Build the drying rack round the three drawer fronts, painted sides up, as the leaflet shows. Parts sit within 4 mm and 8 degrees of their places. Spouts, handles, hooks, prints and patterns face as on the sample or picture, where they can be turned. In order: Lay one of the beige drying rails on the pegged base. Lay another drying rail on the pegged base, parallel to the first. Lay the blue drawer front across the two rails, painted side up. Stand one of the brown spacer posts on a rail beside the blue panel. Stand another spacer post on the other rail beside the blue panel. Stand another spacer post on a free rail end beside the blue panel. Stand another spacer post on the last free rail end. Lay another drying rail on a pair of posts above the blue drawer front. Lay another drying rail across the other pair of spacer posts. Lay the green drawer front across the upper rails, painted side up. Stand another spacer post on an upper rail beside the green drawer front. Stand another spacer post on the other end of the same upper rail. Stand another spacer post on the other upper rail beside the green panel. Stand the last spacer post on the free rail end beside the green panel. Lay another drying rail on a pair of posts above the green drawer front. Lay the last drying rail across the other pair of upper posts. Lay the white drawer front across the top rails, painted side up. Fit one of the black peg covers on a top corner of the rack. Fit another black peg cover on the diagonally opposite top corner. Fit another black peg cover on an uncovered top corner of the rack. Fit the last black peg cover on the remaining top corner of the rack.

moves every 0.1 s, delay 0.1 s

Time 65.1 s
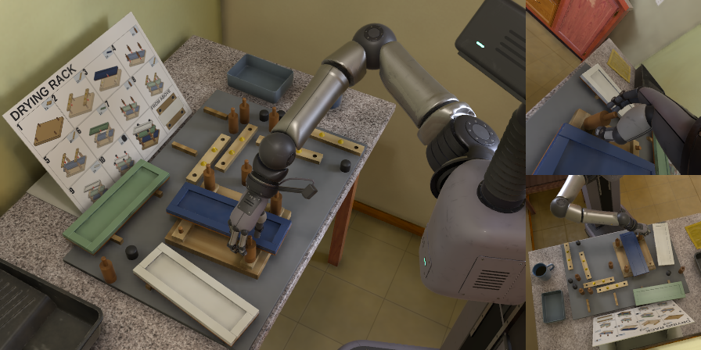C549 R493736410500600498436498423036t512515604i520564606m505564605r492534552e555671481

R501465505500499500500r500500502
R500479515500498500500
R499490527500497500500
R498498542501496500500
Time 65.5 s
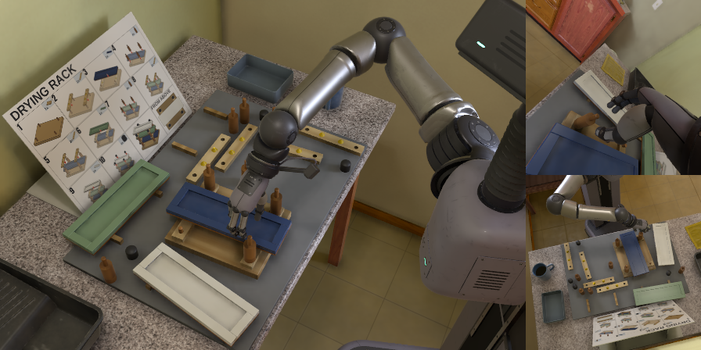C549 R493726413500600498437498422037t512515604i520564606m505564605r492534555e559668483

R498503554501495500500
R497506563501494500500
R497507567501494500500
R497507569501493500500
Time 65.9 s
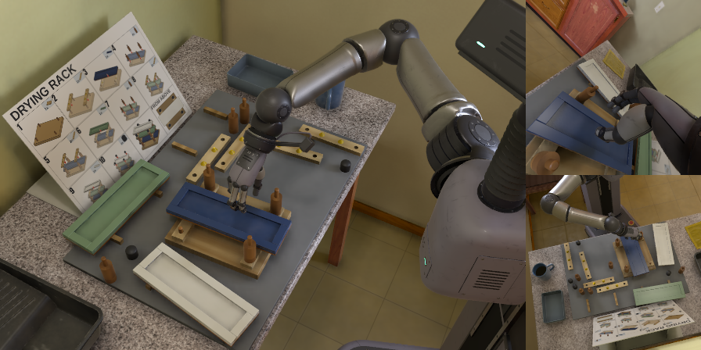C549 R493726431500600498441498419037t512515604i520564606m505564605r492534555e567672486

R498507570501493500500
R498507570501493500500
R498507568501494500500
R498510558501494500500
